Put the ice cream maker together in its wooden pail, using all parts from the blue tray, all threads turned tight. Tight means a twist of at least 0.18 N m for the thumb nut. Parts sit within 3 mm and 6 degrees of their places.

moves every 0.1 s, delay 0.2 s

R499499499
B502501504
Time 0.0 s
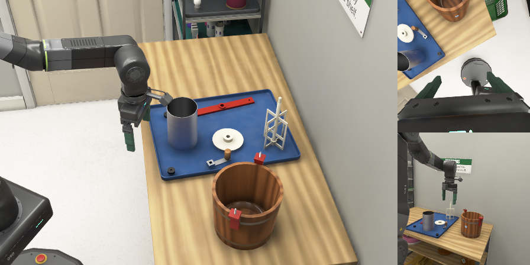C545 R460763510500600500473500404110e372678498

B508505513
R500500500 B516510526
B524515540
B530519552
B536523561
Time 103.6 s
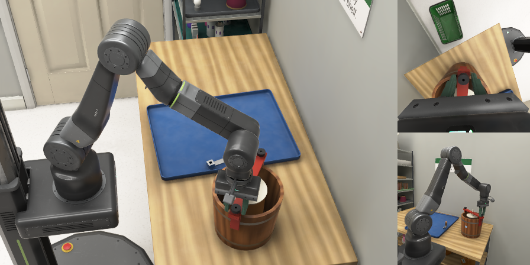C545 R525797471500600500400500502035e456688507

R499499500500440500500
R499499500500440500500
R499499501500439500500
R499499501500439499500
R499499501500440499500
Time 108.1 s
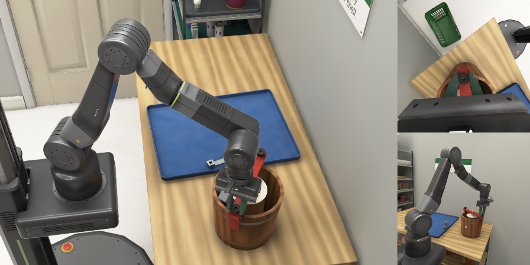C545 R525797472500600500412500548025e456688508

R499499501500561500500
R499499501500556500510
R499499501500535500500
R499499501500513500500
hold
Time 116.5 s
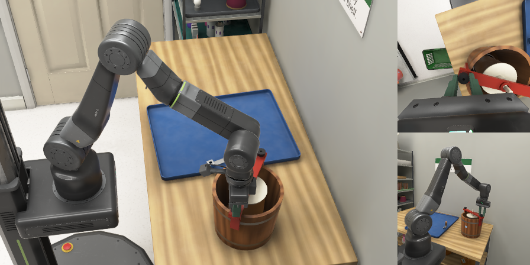C545 R526797472500600500504500600026e457688507

R499499501
hold
hold
hold
R499499501500475500500
R498499501500450500500
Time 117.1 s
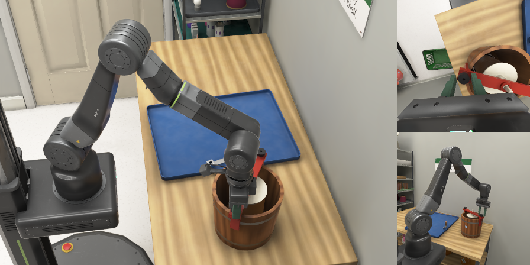C545 R526797472500600500504500600036e457688507

R498499500500441500500
R499499500500440499500
R499500501500439499500
R499499501500439500500
R499499501500440500500
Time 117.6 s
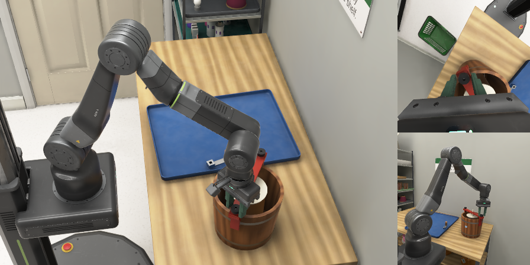C545 R526797472500600500423500564036e456688507

R499499500500440500500
R499499500500440500500
R499499501500439500500
R499500501500439499500
R499500501500440499500
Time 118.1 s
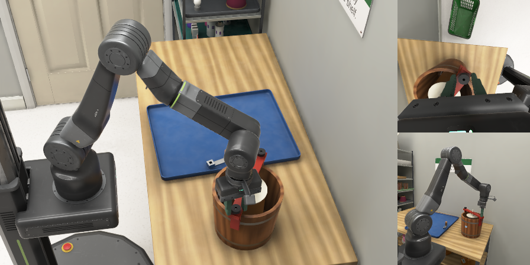C545 R526797472500600500409500459036e457688507

R498499500500440500500
R499499500499439500500
R499499500500439500500
R499499501500440500500
R499499501500440500500
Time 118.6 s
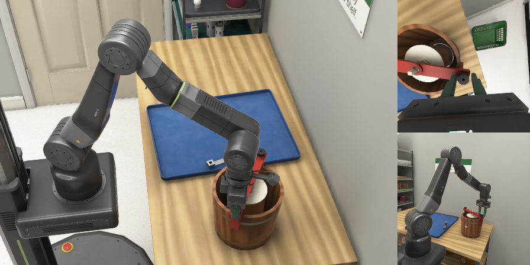C545 R526797471500600500499500400036e456688507

R499499501500439500500
R499499501500439500500
R499499500500440499500
R498499500500440499500
R498499501500439500500
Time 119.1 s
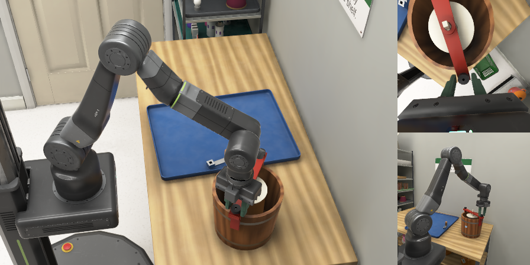C545 R526797472500600500590501455036e457688507

R499500501499439500500
R499500501500440499500
R499499501500440499500
R499499500500444500464
R499499500500464500500
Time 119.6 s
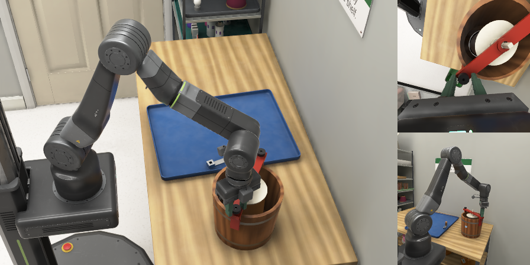C545 R526797472500600500572500570036e456688508

hold
R499499501500498500500
hold
hold
R498499501500525500500
R498499501500550500500
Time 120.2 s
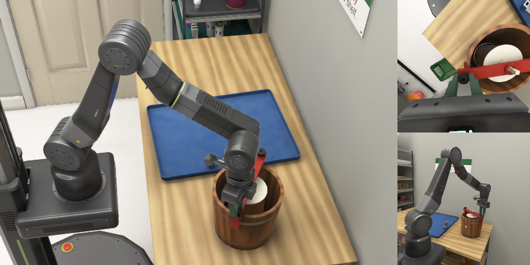C545 R526797472500600500546500589026e457688507

R499499501500560500500
R499499501500560500500
R499499501500561500500
R499499501500561500500
R499499501500560500500
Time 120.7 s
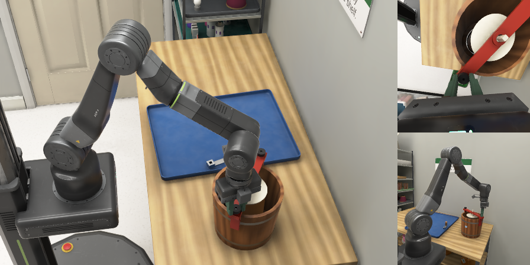C545 R526797471500600500596500528026e457688507

R499499501500560500500
R499499501500561500500
R499499501500561500500
R500499501500561500500
R500499501500560500500
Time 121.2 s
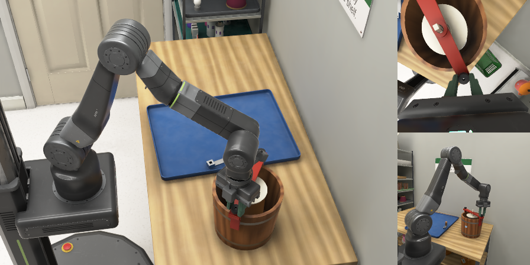C545 R525797472500600500558500419026e456688508

R500499501500560500500
R500499501500561500500
R500499500500561500500
R500499500500560500500
R499499500500560500500
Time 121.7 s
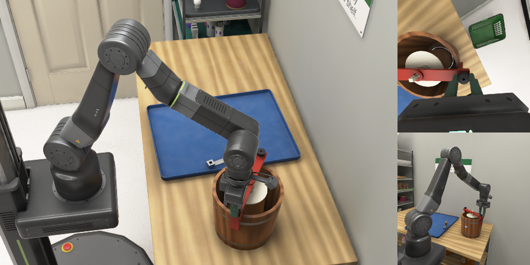C545 R525797472500600500462500408026e456688508

R499499500500561500500
R499499500500561500500
R499499500500561500500
R499499500500561500500
R499499500500560500500
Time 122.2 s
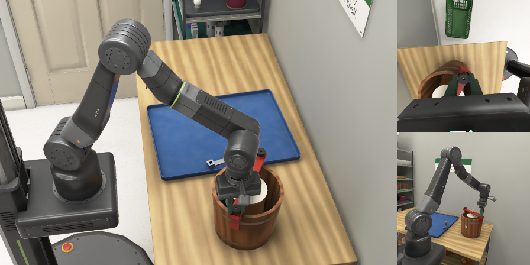C545 R526798472500600500400500495026e457688508

R499499500500560500500
R499499500500561500500
R498499500500561500500
R498499500500557500500
R498499500500536500500
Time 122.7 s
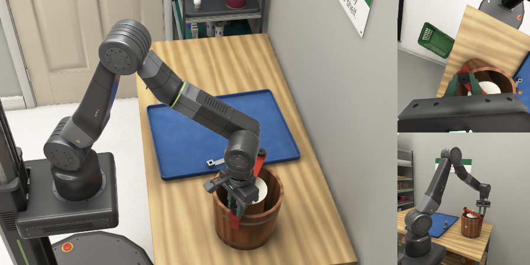C545 R526798472500600500462500593026e457688507

R498499501500514500500
R499499501500494500500
hold
R499499500
hold
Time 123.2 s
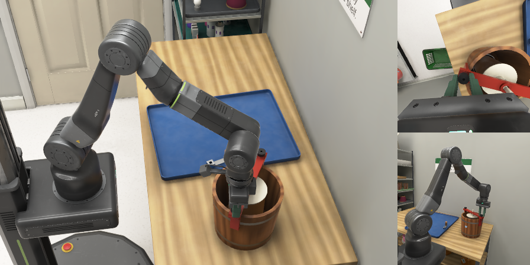C545 R526798472500600500500500600026e457688507

hold
R499499500500505500500
R499499500500510500500
R499499500500509500500
hold
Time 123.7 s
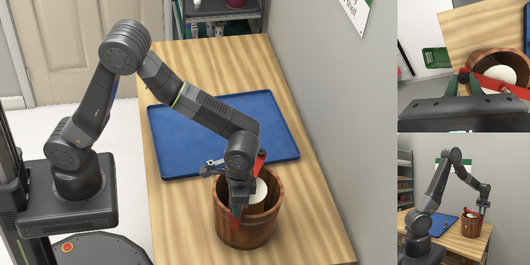C545 R526798472500600500501500600026e457688507

hold
R499499501500502500518
hold
hold
hold
R499498500
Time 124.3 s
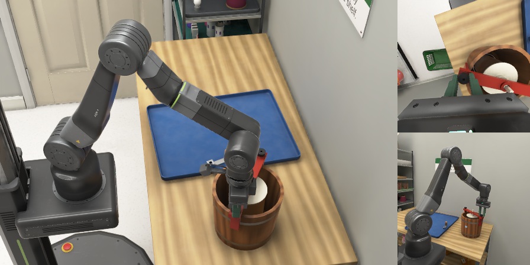C545 R526798472500600500505500600038e457688507

R499494501
R498489502
R498483506500497499500
R497479511500492499500
R495485520500486500500
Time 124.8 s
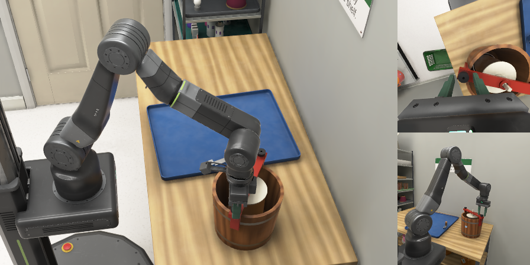C545 R525795472500600500506500600044e454687508

R494495529500480500500
R492502539500474500500
R491505547500469500503
R490507551500465500500
R490509552500464500500
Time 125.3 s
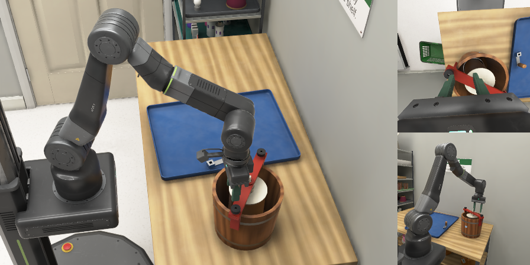C545 R523790484500600500476500597044e449684514

R489511552500464500500
R490513553500464500500
R490515553501464500500
R490519552501464500500
R490527550501464500500
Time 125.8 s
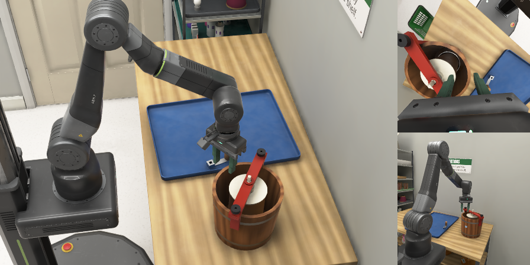C545 R518797515500600499417500556047e445682526

R491535549500465500503
R491542546500468500500
R492545542501471500500
R493546537501474500500
R494544533501477500500
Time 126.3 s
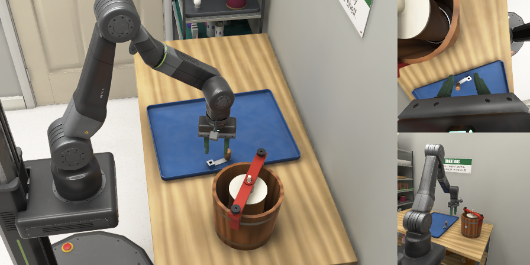C545 R514812539500600499400500501047e451686536

R494537528501481500500
R495529522501485500500
R497519514500490500500
R498511508500494499500
R499504504501497499500
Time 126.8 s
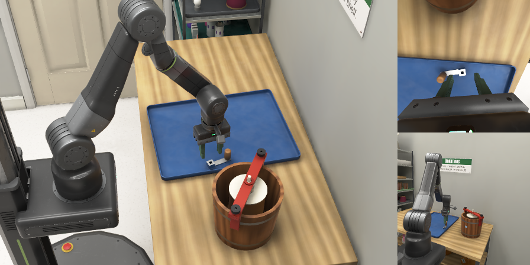C545 R511835557500600500409500459050e465697551

hold
hold
hold
hold
hold
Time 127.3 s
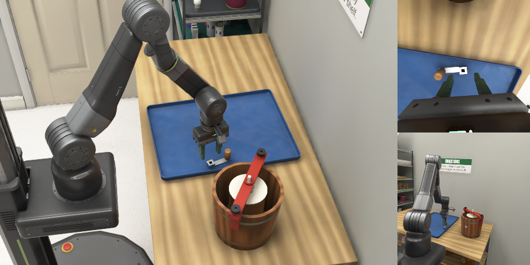C545 R511837559500600500410500456050e465698552

R499499498
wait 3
R500500499
R500502499
R501504500
R501505500500501500500
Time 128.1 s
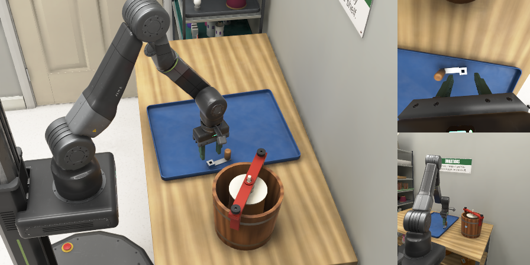C545 R511837558500600500410500456050e465698552

R500504500
R499504499
R499505499
R499505499
R499505500
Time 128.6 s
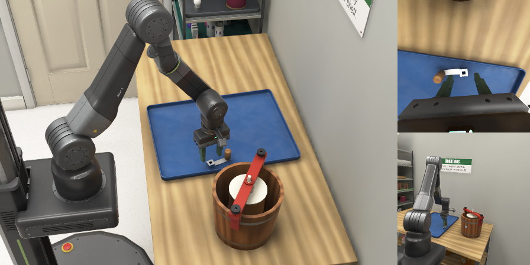C545 R511840558500600500410500457050e468700553

R499505500
R499504500
R499504499
R499505499
R500505499
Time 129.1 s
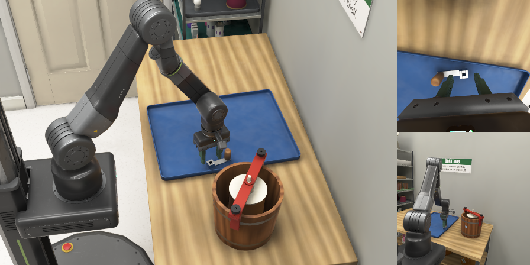C545 R511843558500600500410500457050e470702554

R499505500
R499504500
R499504499
R500505499
R499505499
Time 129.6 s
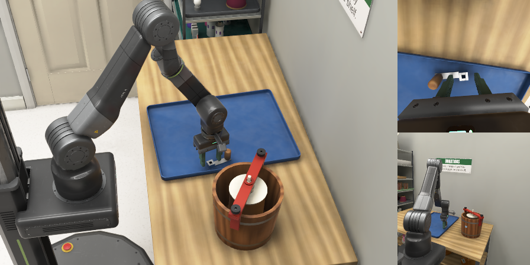C545 R511846558500600500410500457050e471704555

R499505500
R499504500
R499504499
R499503499
hold
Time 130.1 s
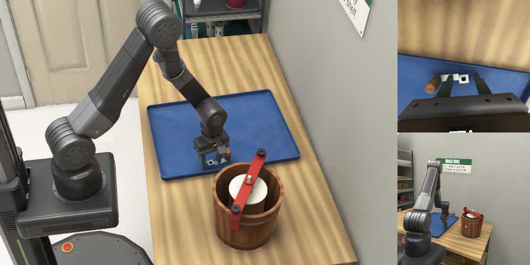C545 R511849558500600500410500457050e473705556

hold
R500499500500500500460
R500499500500500500460
R499499499500500500460
hold
R499499499500500500469
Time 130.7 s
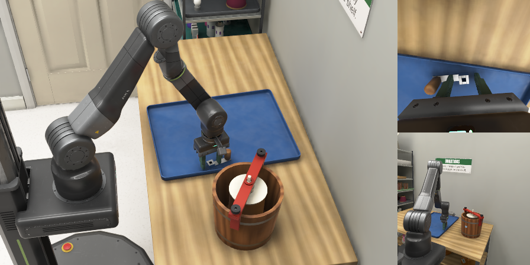C545 R511849558500600500410500457042e474706557

hold
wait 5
R500495499500499500500
R500488499500498500500
R501478496500494500500
R502470492500487500500
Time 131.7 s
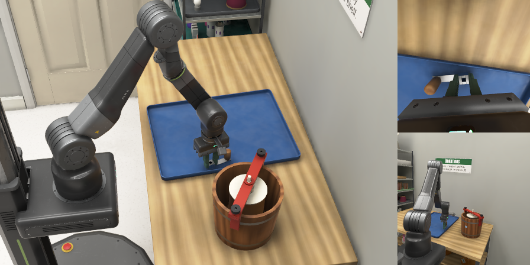C545 R511848558500600500410500456022e472704556

R504464487500478500500
R506461483500471500500
R507462481500467500500
R507465480500465500500
R507468480500464500500
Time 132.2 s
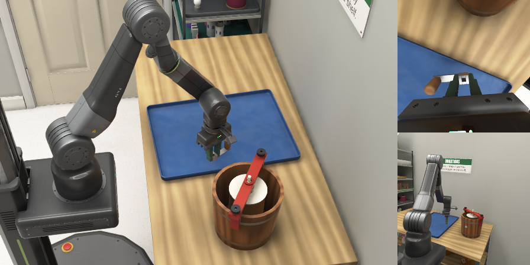C545 R514831552500600500432500426022e462694546

R507470480500464500500
R507472480500464500500
R508473481500464500500
R508474481500464499500
R507475480500464499500
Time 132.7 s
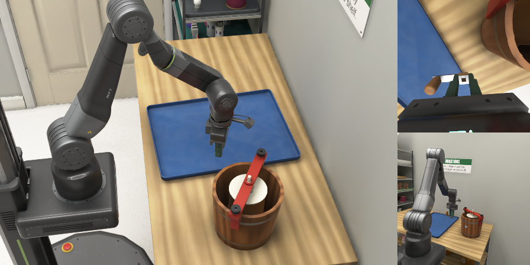C545 R518816543500600500486500401022e456688538

R507476480500464500500
R507478480500464500500
R507480481500464500500
R507481481500464500500
R507482481500464500500
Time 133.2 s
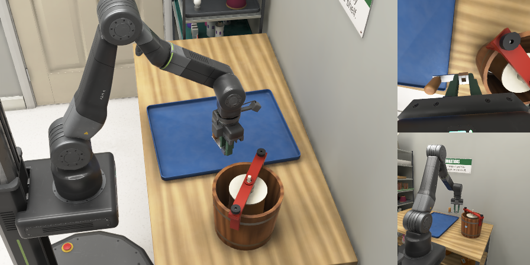C545 R522803532500600500551500414022e451685532

R507484480500464500500
R507485480500464500500
R507486481500464500500
R507487481499464500500
R507488480499464500500
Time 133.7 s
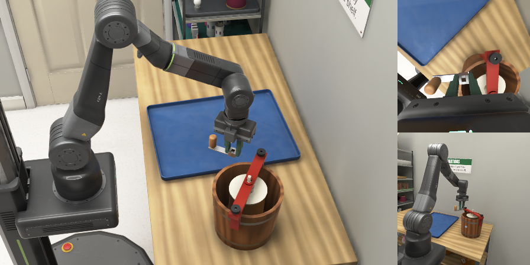C545 R527793521500600500596500471022e449684526

R507489481500464500500
R507490481500464500500
R507491481500464500500
R507492481500464500500
R507493480500464500500
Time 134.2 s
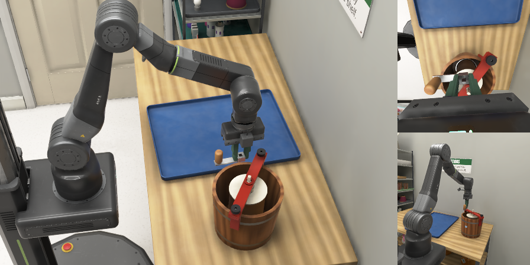C545 R531788511500600500595500530022e451684523

R506495481500464500500
R506498482500466500500
R505501484500469500500
R504504489500479500500
R501507495499490500500
